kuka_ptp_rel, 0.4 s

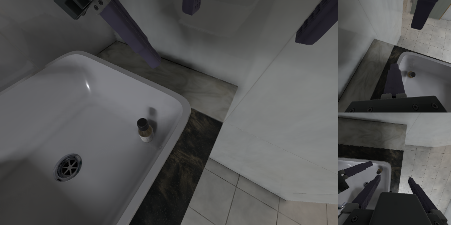R joints 94 0 -86 88 -86 94 -92, 292 45 278, 0 0 -100, 0 -100 0, 80. L joints 8 51 -14 124 70 -78 153, 308 156 182, 24 -50 -83, -90 -43 0, 0. Torso joints 689. Camera 158 35 319, 45 27 -85, 51 -86 0

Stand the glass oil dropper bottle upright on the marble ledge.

L: PTP_REL {A1 -19.56, A2 1.86, A3 7.83, A4 8.94, A5 -8.41, A6 10.46, A7 6.45}
L: GRIP(40.0)
